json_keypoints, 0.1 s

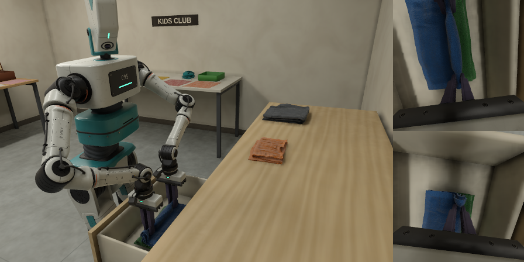R 313 -216 676, 2 0 -100, -99 13 -2, 13. L 337 -30 676, 1 0 -100, -99 12 -1, 13. Base. Camera 782 -989 1436, -29 88 -36, 95 30 -3
{"right": {"points": [310.4, -216.0, 796.1, 329.0, -218.3, 676.4, 296.3, -213.9, 675.8]}, "left": {"points": [336.0, -29.9, 795.5, 321.0, -27.8, 675.3, 354.0, -31.9, 675.7]}, "base": [0.0, 0.0, 0.000]}

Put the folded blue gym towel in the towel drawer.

{"right": {"points": [307.2, -215.7, 790.7, 321.8, -217.7, 670.8, 293.3, -213.9, 670.7]}, "left": {"points": [332.3, -29.7, 790.0, 318.4, -27.8, 669.9, 347.5, -31.4, 670.1]}, "base": [0.0, -0.1, 0.000]}
